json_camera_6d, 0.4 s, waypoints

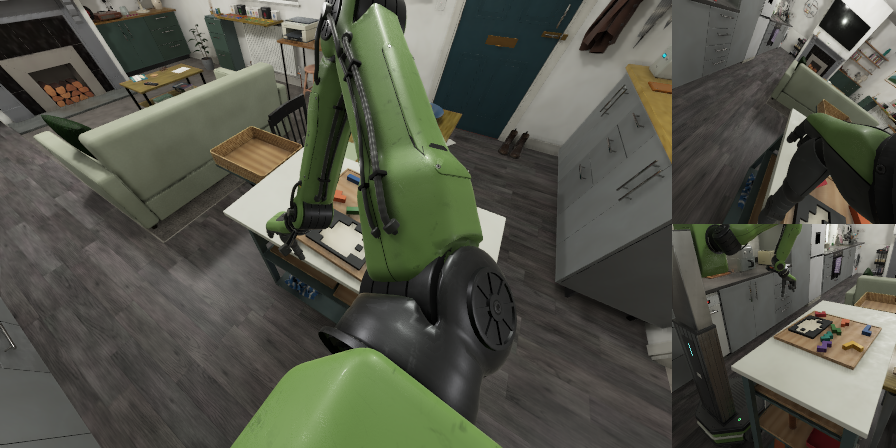R -140 59 622, 0 62 78, -80 -47 37, 72, tips 15 -12 123, 16 105 124, 6 44 75, -10 40 66. Base. Head -53 52. Camera 695, 0 -62 -78
{"arm": {"position": [-0.140, 0.059, 0.622], "rotation": [-0.598, 0.629, -0.497, -0.802, -0.469, 0.371], "gripper": 0.072, "thumb": [0.015, -0.012, 0.123], "index": [0.016, 0.105, 0.124], "middle": [0.006, 0.044, 0.075], "ring": [-0.010, 0.040, 0.066]}, "base": [0.000, 0.000, 0.000], "head": [-0.930, 0.902]}

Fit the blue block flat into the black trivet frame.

{"arm": {"position": [-0.111, 0.022, 0.659], "rotation": [-0.710, 0.553, -0.435, -0.700, -0.617, 0.359], "gripper": 0.053, "thumb": [0.015, 0.003, 0.124], "index": [0.015, 0.090, 0.125], "middle": [0.006, 0.043, 0.075], "ring": [-0.010, 0.040, 0.066]}, "base": [0.000, 0.000, 0.000], "head": [-0.929, 0.902]}
